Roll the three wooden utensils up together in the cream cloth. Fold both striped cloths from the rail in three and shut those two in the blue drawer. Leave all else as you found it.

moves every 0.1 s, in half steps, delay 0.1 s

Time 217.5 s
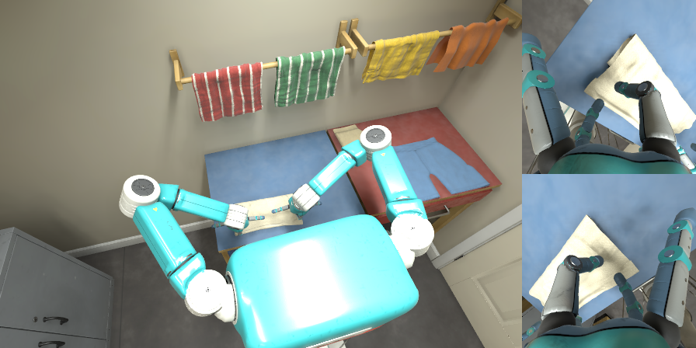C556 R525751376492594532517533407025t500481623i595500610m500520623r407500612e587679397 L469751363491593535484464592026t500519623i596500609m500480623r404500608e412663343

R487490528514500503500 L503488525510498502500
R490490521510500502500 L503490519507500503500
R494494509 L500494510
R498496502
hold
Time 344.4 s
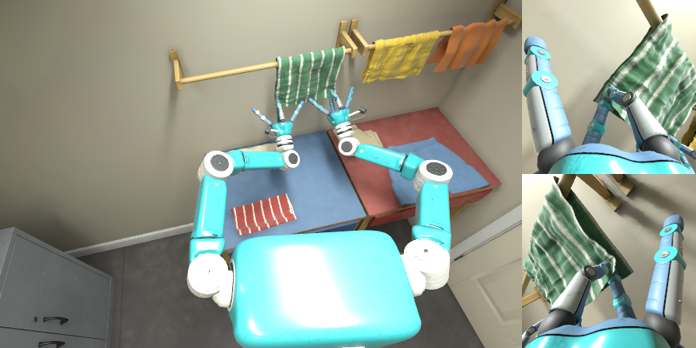C556 R560681460471450582482587546000t500495625i586500617m500504627r414500616e630694371 L510680448486450586510413451000t500506625i592500612m500496627r410500614e458676372

Ri496500502r506500503 Li495500504r505500503
Ri496500502r504500502 Li494500504
hold
Ri496500502r503500502 Lr504500502
R502496496i496500502r504500502 L502496496i496500502r505500503
R504496490r503500501 L504496490i496500502r505500503
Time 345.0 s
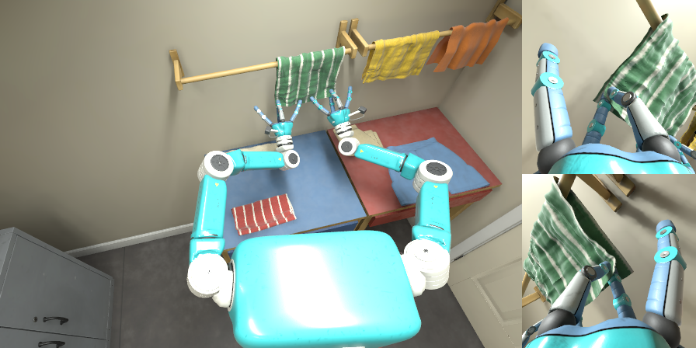C556 R560681460471450582482587546000t500495625i580500620m500504627r421500620e630694371 L510680448486450586510413451000t500506625i584500618m500496627r417500618e458676372

R506494482i497500501r501500500 L506494480i496500502r504500502
R508490472r501500500 L508490470i496500502
R510486462 L508486462i496500502
R512482456i499500500e534484484 L510482456r502500501e498480500
R512478452498500500500e520488492 L512478452498500498500i497500501e500476498
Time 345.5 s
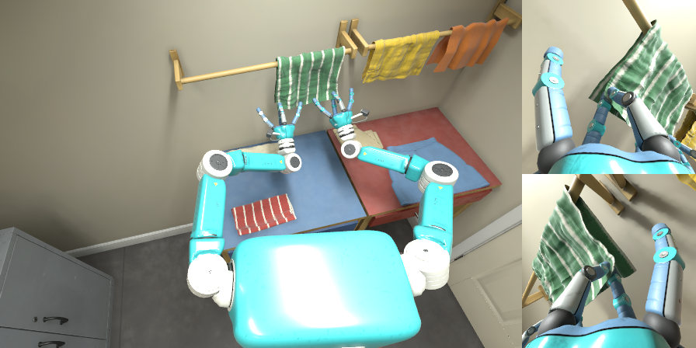C556 R562680454471450582482587546000t500495625i576500622m500504627r424500622e635693368 L511679442486450586510413451000t500506625i578500621m500496627r423500621e458675372

R512472452498500498500e532478484 L512474452
R512470454498500498500 L512470452498500500500
R512466456498500498500 L512466456498500500500
R510464456 L510464458
R510462460498500500500 L510462460498500500500
